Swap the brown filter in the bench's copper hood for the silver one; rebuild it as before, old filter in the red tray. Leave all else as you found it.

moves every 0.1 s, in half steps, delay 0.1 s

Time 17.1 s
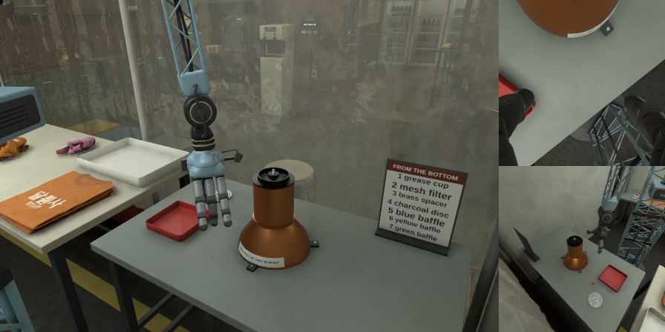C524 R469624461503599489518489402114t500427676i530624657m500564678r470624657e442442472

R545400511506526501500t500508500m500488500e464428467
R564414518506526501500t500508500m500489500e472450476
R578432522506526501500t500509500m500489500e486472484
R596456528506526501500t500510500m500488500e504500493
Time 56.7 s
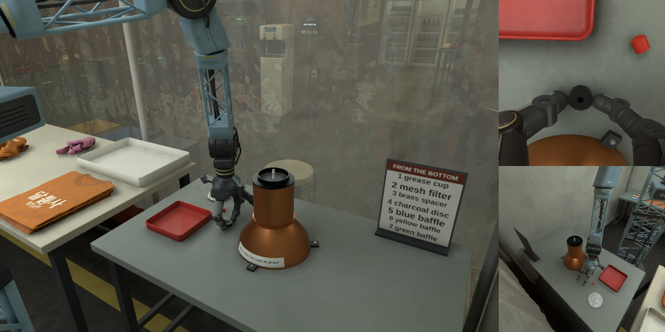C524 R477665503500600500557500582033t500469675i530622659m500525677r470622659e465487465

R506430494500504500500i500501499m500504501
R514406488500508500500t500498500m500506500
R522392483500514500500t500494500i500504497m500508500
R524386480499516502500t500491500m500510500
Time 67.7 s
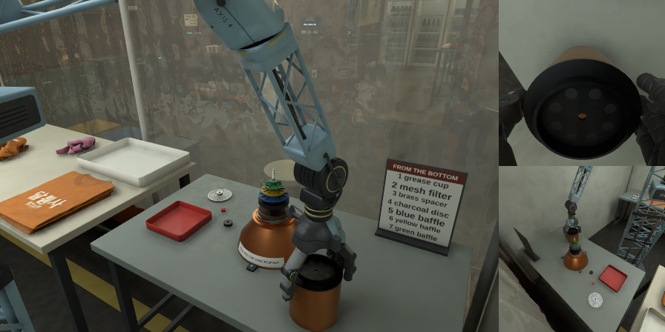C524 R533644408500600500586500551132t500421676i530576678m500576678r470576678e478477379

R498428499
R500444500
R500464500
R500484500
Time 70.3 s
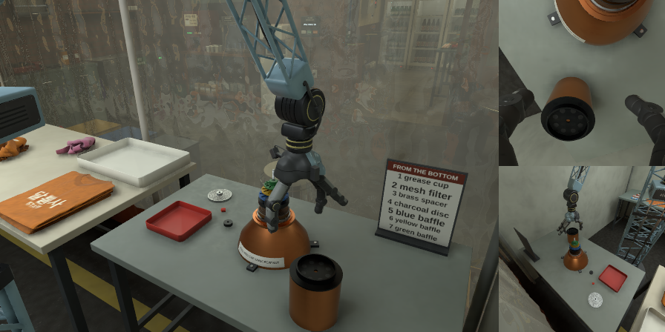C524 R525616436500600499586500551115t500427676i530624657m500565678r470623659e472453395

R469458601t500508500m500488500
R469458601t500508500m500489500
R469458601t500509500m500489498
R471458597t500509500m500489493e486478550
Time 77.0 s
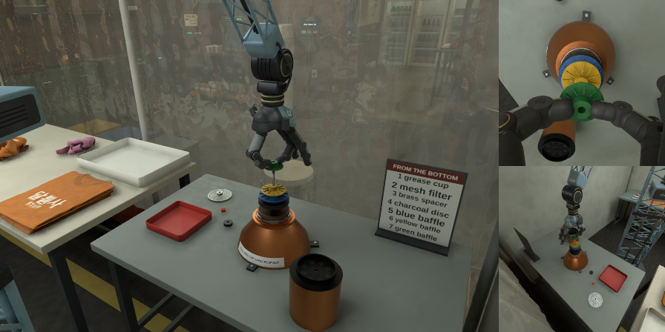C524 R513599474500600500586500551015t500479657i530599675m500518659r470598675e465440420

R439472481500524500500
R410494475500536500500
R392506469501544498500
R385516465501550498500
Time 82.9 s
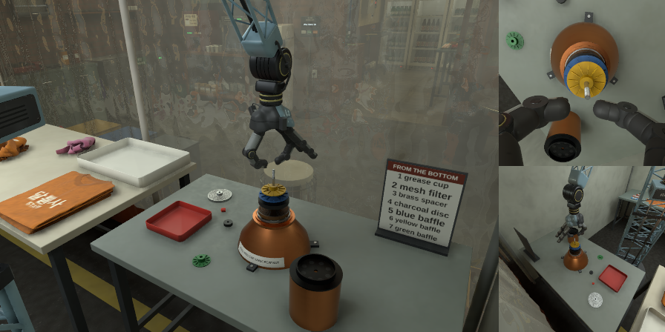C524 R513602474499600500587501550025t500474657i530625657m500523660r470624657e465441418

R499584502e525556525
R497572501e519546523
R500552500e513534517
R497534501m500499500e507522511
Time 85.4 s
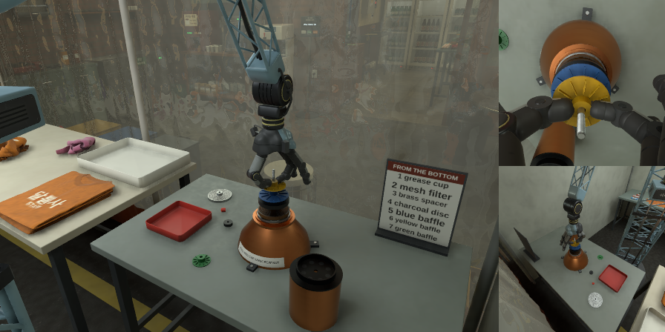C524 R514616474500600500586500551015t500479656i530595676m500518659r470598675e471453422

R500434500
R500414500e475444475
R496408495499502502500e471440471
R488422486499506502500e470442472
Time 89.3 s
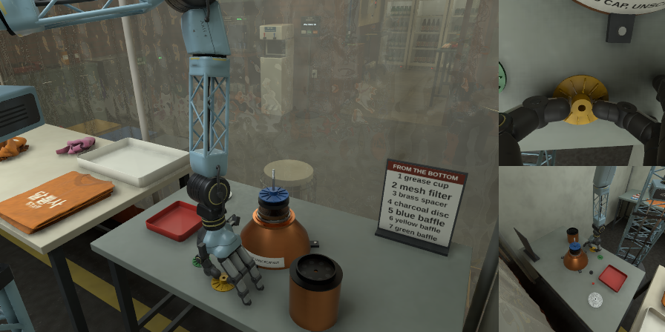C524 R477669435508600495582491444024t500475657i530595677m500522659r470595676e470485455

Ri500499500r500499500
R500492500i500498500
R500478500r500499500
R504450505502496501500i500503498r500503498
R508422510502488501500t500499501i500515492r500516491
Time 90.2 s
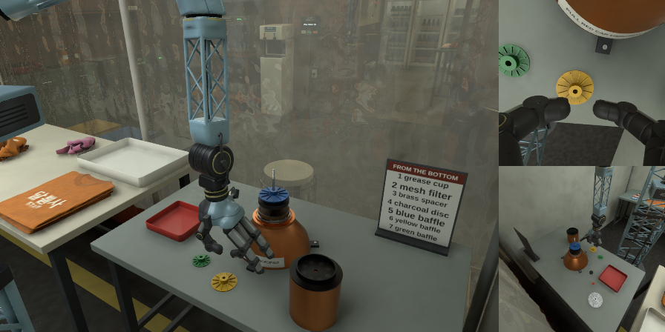C524 R480647439507600497590492458025t500475657i530615665m500523660r470612667e467465451

R529388529502464504500i500507494r500511492
R529388529502464504500
R531390530500464504500i500503497
R528390531500464504500e474416409
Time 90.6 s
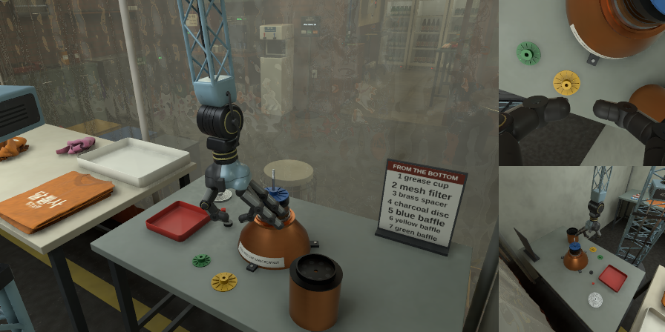C524 R486624445506600499598494482025t500474657i530623658m500523660r470625657e462444439

R530390532500464504500
R532390529501462503500
R538402537500460504500
R546418551500458504500
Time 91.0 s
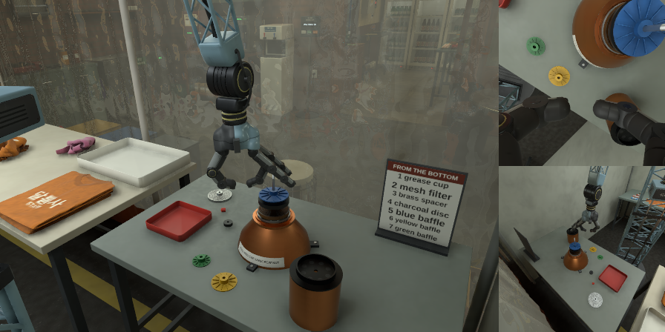C524 R492602451504600500600496508025t500474658i530625657m500523660r470625657e455428423

R561454565500458504500
R572490574500460504500e541550478
R573522580500462504500
R571536576501466503500
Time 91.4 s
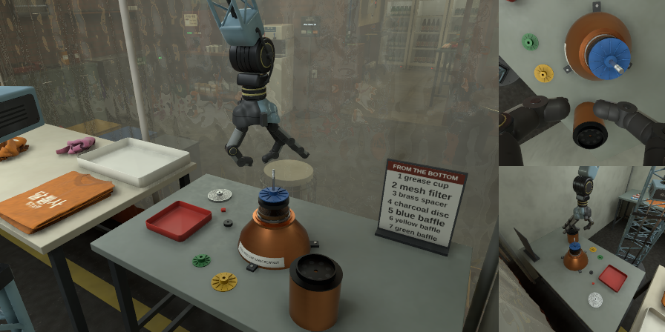C524 R504594464501600500593499536025t500474658i530625657m500523660r470625657e458429414

R550552556502476501500
R529566534500486500500
R512582514501494498500
R506590506501498498500e529566525
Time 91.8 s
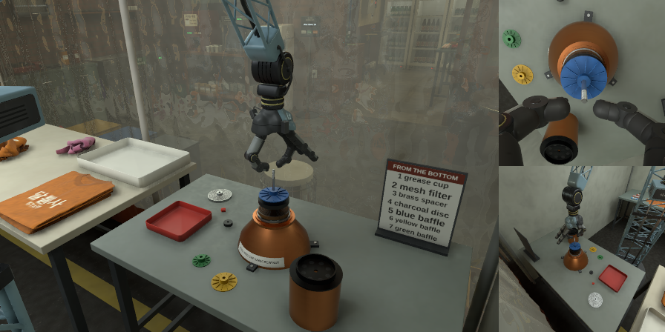C524 R514605474499600499586501550025t500474658i530625657m500523660r470625657e467444418

R499586502e525560520
R498572499e520552517
R498550499
R498532499t500501500m500499500
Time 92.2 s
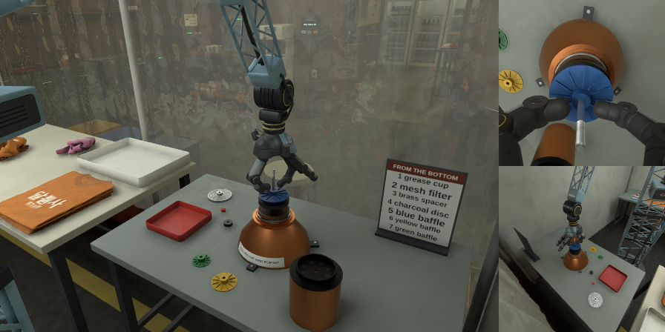C524 R514621474499600500586501551025t500474658i530625657m500523660r470625657e472456422

R500516500t500505500m500495500
hold
Rm500495500
Rt500499500m500498499
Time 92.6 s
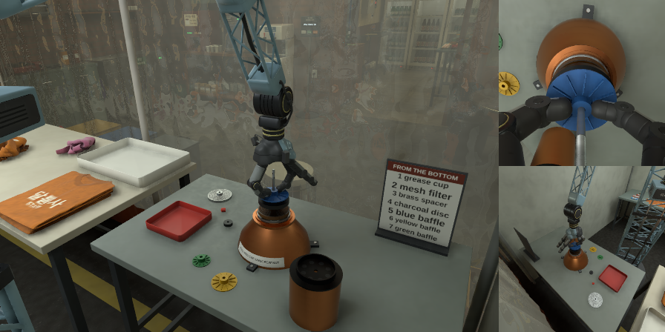C524 R514624474500600500586500551019t500477658i530625657m500520660r470625657e473459423

Rt500505497i500495504m500489494r500497502
Rt500511494i500493506m500480489r500494505
Rt500515492i500493506m500477486r500492506
Rt500514493i500492506m500479488r500492506
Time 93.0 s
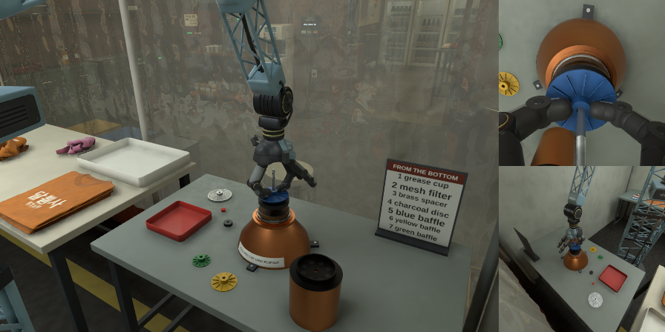C524 R514625474500600500586500551016t500478657i530620661m500517659r470621660e473459423

Rt500515493i500492506m500477487r500492506
Ri500492506r500492505
Ri500492505r500492505
Ri500492505r500492505
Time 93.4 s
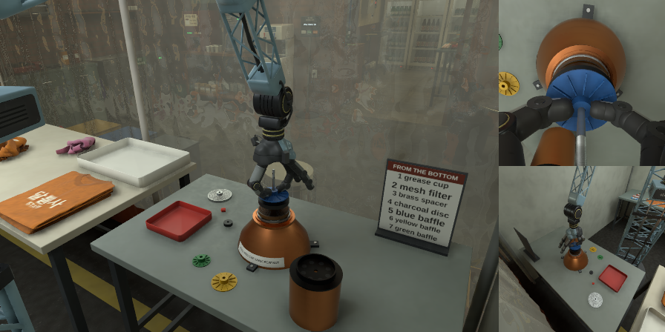C524 R514624474500600500586500551016t500479657i530611667m500518659r470611668e473459423

Ri500492505r500492505
R500498500i500492505r500492505
R500492500i500491504r500491504
R500486500
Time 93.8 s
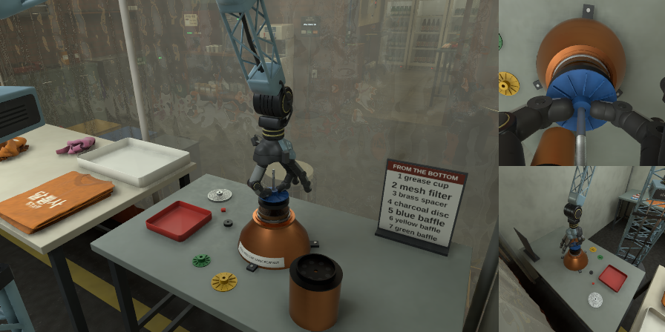C524 R514624474500600500586500551015t500479657i530602673m500518659r470601673e473459423

R498482499i500496502r500495502
R498480499i500498501
R500478500
R500470500
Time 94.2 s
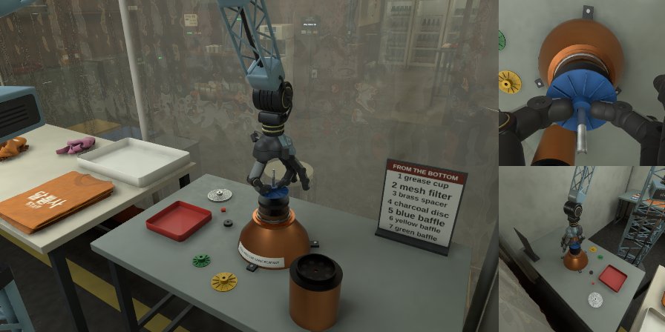C524 R514621474500600500586500551015t500479657i530596676m500518659r470595676e472457423

R500450500
R499428502
R499406502e474438473
R500400500e470436468
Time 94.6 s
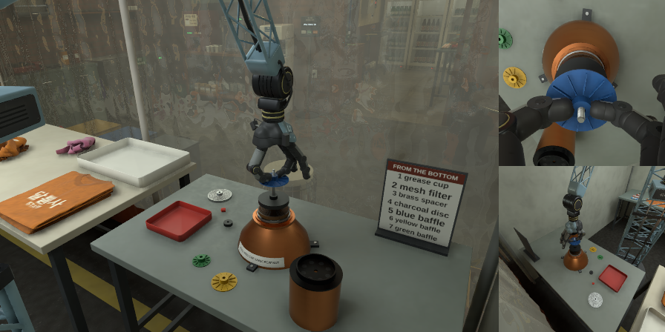C524 R514607474500600500586500551015t500479657i530595676m500518659r470595676e468447419

R505404496e470442468
R512424491e477458472
R532454482500500500500e494484471
R555494471e515518472
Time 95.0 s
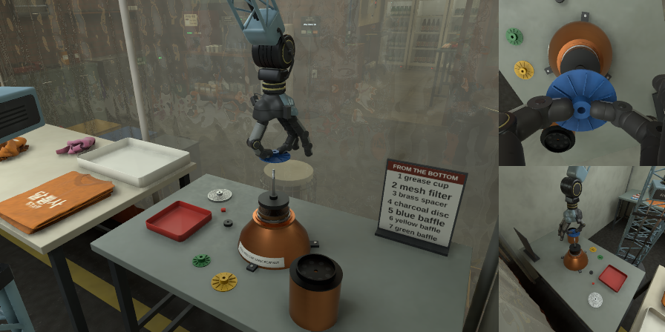C524 R515592473500600500586500551015t500479657i530595676m500518659r470595676e464438415

R573532460501500498500e531548472
R577562458
R571584461502500497500
R561598465
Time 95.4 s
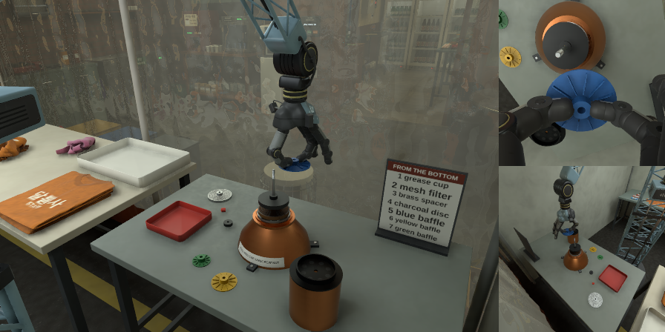C524 R529599466501600501586499551015t500479657i530595676m500518659r470595676e469446410

R556604469502500497500
R555604471502500497500e537596490
R555604471501500494500e532598489
R555604468501500494500
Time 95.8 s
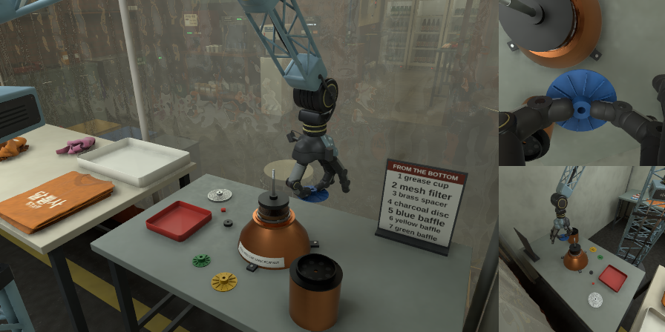C524 R541620459502600502586498551015t500479657i530595676m500518659r470595676e477464408

R555606468
R556604469502500497500
R556604469501500494500
R556604469
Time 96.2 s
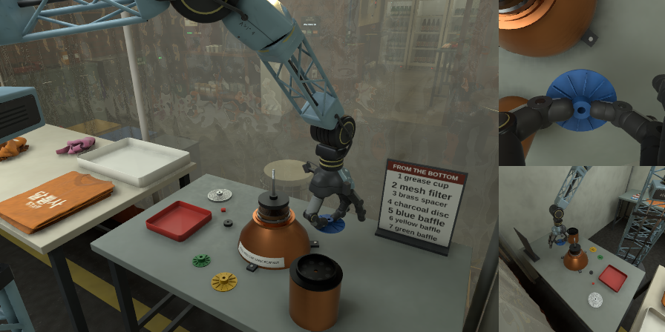C524 R552640453503600503586496551015t500479657i530595676m500518659r470595676e482486406

R554604469501500494500
R549598474e498622492
R535586481
R518568490
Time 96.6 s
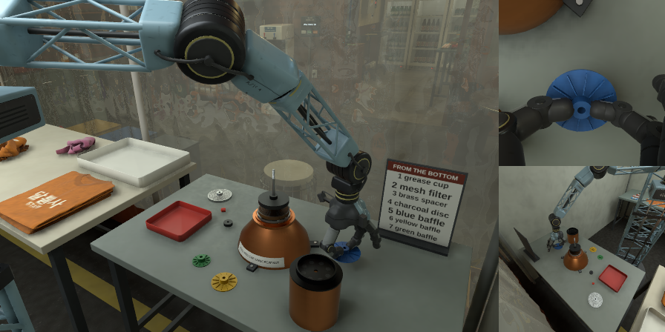C524 R563660447505600504586494551015t500479657i530595676m500518659r470595676e483510405

R507546500500500496500
R502526501t500509496m500485493
R500510500t500501499m500497499
Rt500499500m500499500
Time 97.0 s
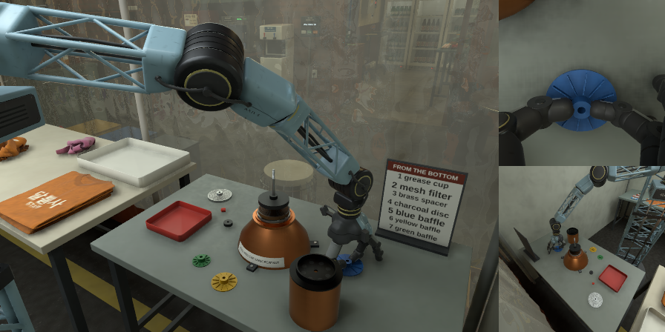C524 R564669447507600504586492551016t500479657i530595676m500518660r470595676e482522406

Rm500500499
Rt500499500m500500499
Rm500501499
Rt500497499m500502499
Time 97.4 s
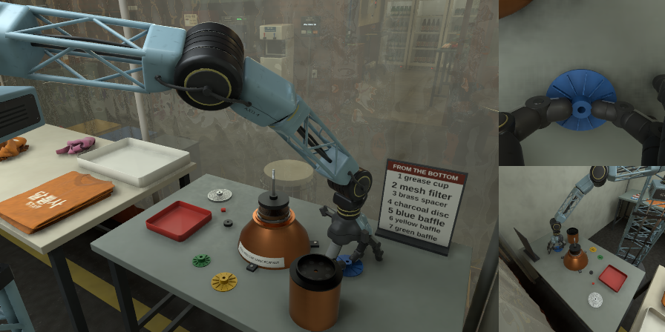C524 R564669447507600504586492551020t500477657i530595676m500520660r470595676e482522406

Rt500497499m500503499
hold
Rt500499500m500501500
hold
Rt500501500
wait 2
R500488500
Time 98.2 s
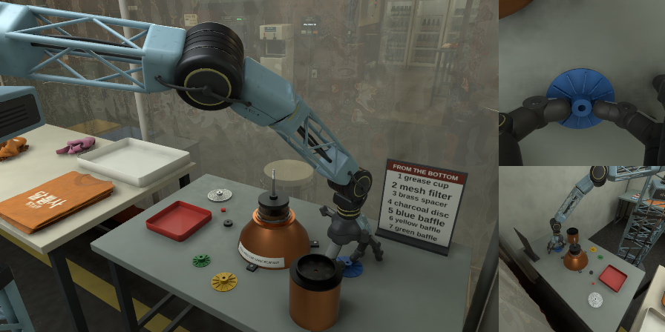C524 R564669447507600504586492551024t500475656i530595676m500523659r470595676e482522406

R499474502
R495446504t500500501i500505498r500505498
R486426508i500516491m500501501r500517491
R467412520499500502500t500499501i500520489r500520489
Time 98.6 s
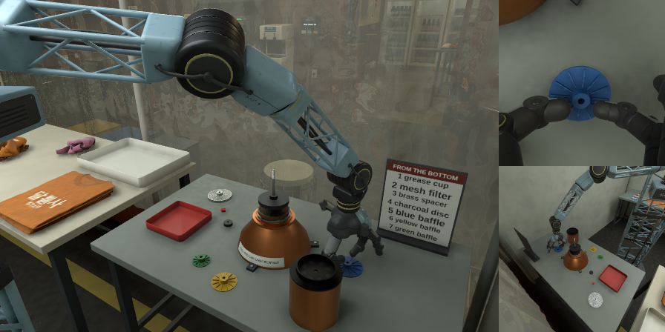C524 R563662447507600504586492550024t500475657i530597675m500523659r470598675e483516406

R446412528i500519488r500519488
R435414538500500504500i500514489r500514489e496392502
R433412537499500506500i500507494r500509492
R434414535r500506495
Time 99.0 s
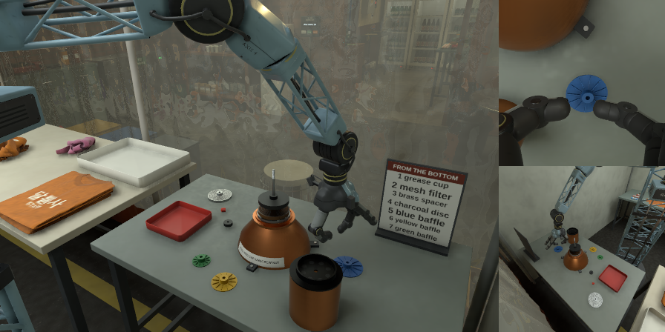C524 R553645453506600503586493550025t500474657i530618663m500523660r470620661e483494406

R435412538497500505500i500503497
R432414538i500505496
R432414538499500506500i500508493
R433414537499500506500e473414509
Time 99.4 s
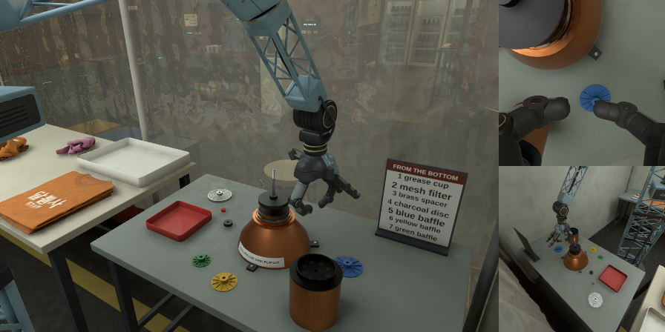C524 R540627460505600502586495550026t500474657i530618662m500523660r470625657e479473410

R433414537i500505496e470418510
R431418540497500505500r500500499e467420515
R427424542
R430434542r500501499
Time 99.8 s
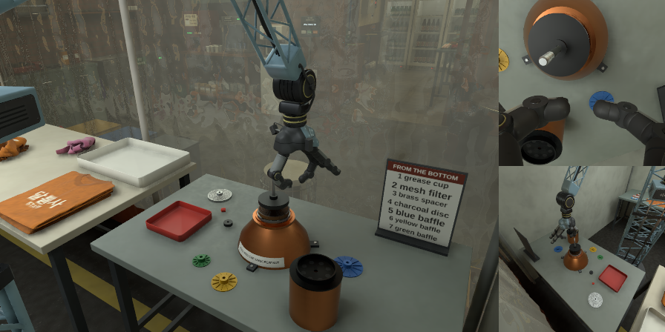C524 R525609468502600501586498550026t500474657i530625657m500523660r470622660e471451414

R436448536500500504500r500505496
R450474528r500505496
R468504518
R483542508498500503500
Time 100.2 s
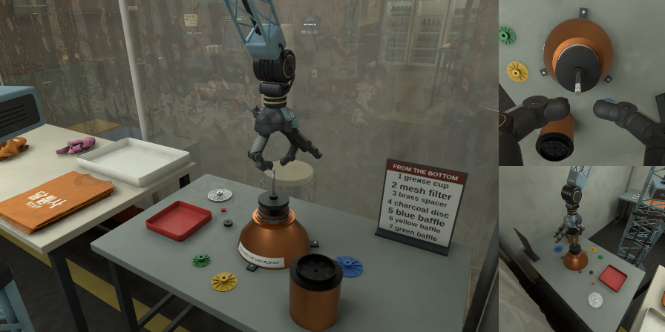C524 R515602473501600501586499550026t500474657i530625657m500523660r470625657e467443417

R495568504e524550515
R499586502
R501588498
R500576500
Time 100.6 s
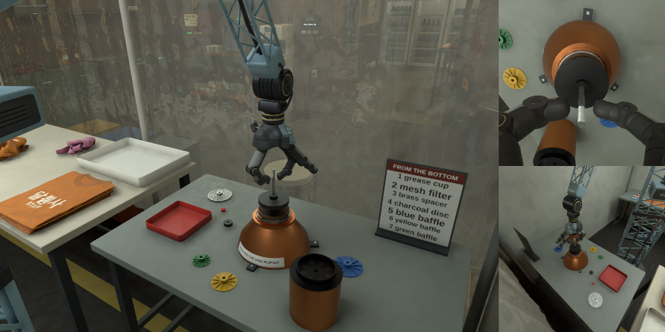C524 R514616474500600500586501550026t500474657i530625657m500523660r470624658e470451421

R499560502
R500540500
R498526499
R500512500
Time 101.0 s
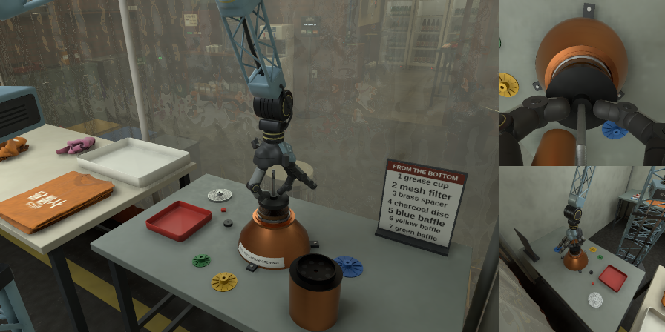C524 R514627474500600500586501550026t500474657i530625657m500523660r470624658e474461425

hold
Rt500500501
Rt500503501m500497501r500501499
Rt500505501m500496501
Rm500496500
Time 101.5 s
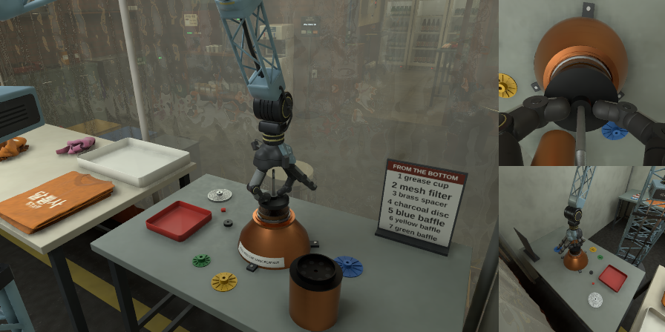C524 R514628474500600500586500550023t500475658i530625657m500522660r470623658e474462425

Rt500499500m500495500
Rt500501499i500499501m500496498
Rt500507496i500495504m500487493r500499501
Rt500513493i500493506m500480488r500495504
Rt500515492i500493506m500478487r500491507
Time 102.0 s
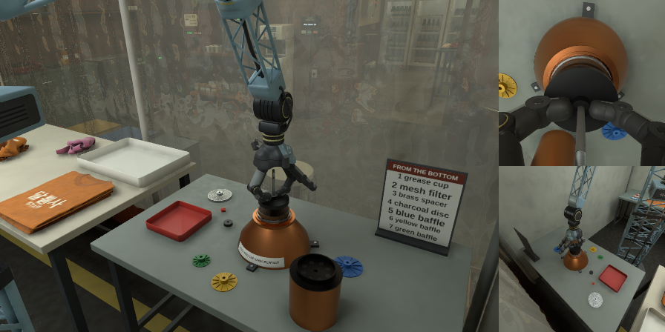C524 R514628474500600500586500550017t500477657i530622659m500518659r470622659e474462425

Rt500515493i500492506m500478488r500491507
Ri500492506r500492506
Ri500492506m500477488r500492505
Ri500492505m500477487r500492505
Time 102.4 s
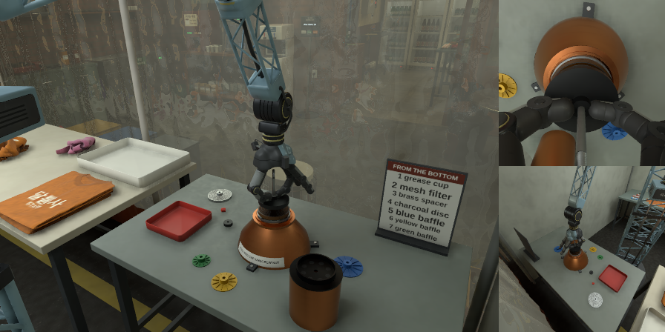C524 R514628474500600500586500550016t500479656i530613666m500518659r470612667e474462425

Ri500492505r500493504
Ri500493504r500492504
R500496500i500493504r500493504
R500490500i500494503r500494503
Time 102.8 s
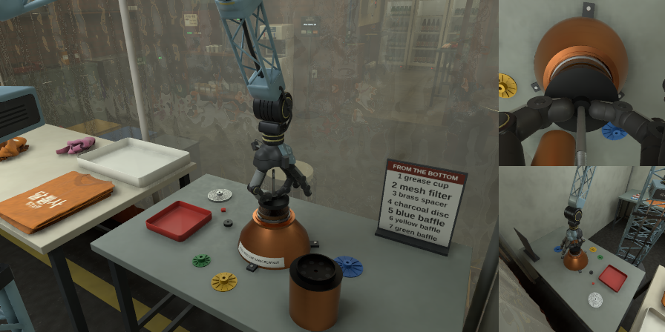C524 R514628474500600500586500550016t500479657i530604672m500518659r470602673e474462425

R500484500i500495503r500494503
R498480499
R500478500i500497501e497486486
R500472500
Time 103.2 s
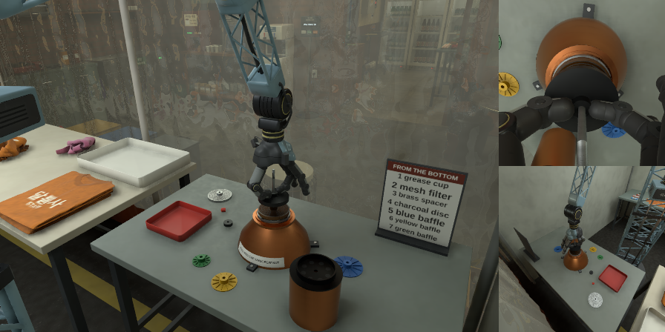C524 R514625474500600500586500550015t500479657i530599675m500518659r470596676e473460425

R500454500
R500430500i500498501r500499500
R499410502
R500400500
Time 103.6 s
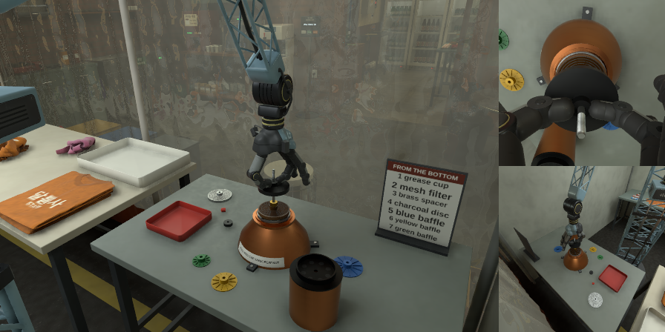C524 R514615474500600500586500550015t500479657i530596676m500518659r470595676e471453422

R499398502e470434468
R498404503
R491432518
R486466538
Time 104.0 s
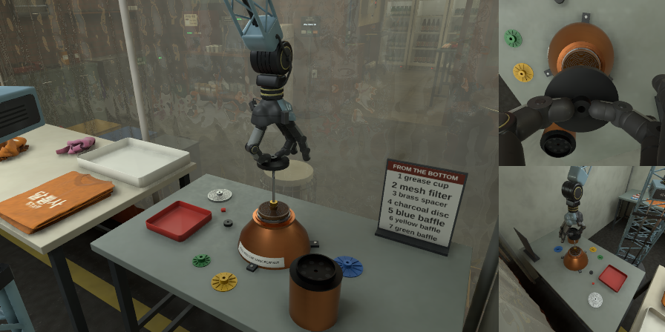C524 R513595474501600500586500550015t500479657i530595676m500518659r470595676e465440417

R474504566
R467528585500498500500
R462550594e506538574
R462562594501500498500e509548578
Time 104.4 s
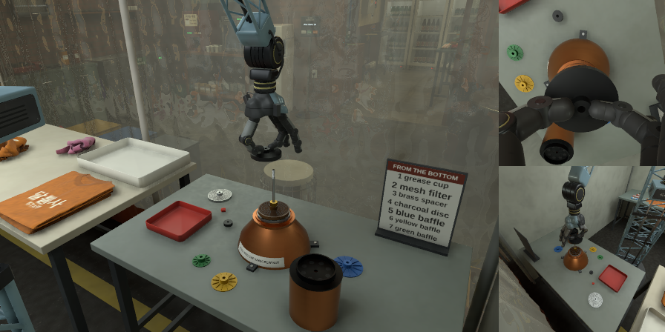C524 R508597488500600500586500551015t500479657i530595677m500518659r470595676e463439424

R466580582e509558578
R471592571e509566578
R475604557501500498500e510576572
R479608550502500497500e509578566
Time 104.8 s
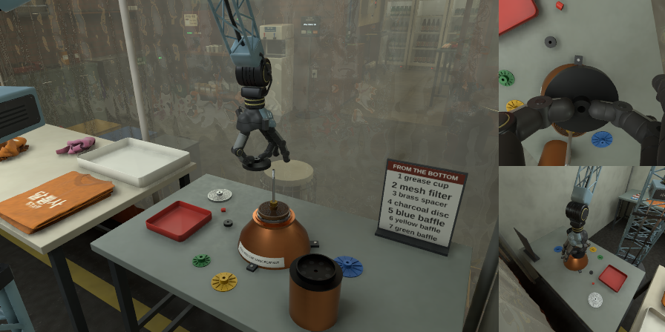C524 R502613504500600500586500551015t500479657i530595677m500518659r470595676e465451440

R482610545
R482610545
R482610545502500497500
R480610544
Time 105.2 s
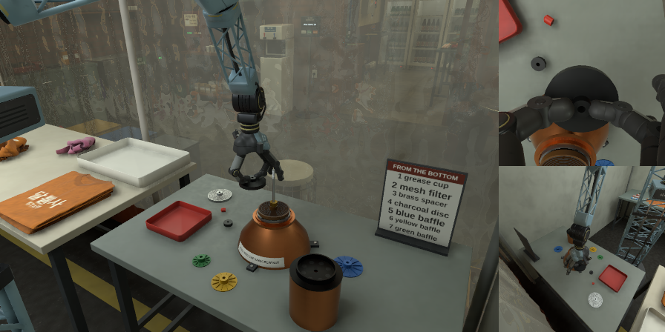C524 R498635514501600500586499550015t500479657i530595677m500518659r470595676e467468453

R479610546e493596554
R483608543
R487596532
R493576519
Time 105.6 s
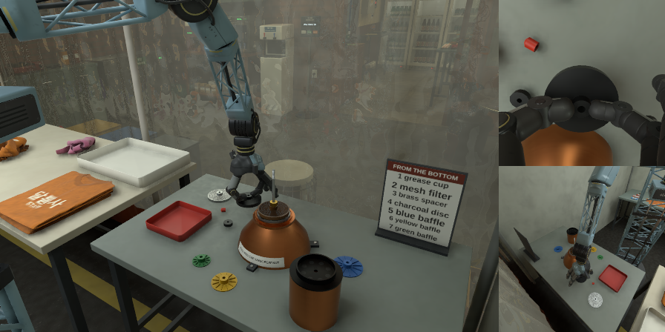C524 R494657522502600501586498550015t500479657i530595677m500518659r470595676e466488464

R498550508504500498500
R499530502t500510495m500482490
R501514498t500504498m500493497
Rt500499500m500499500
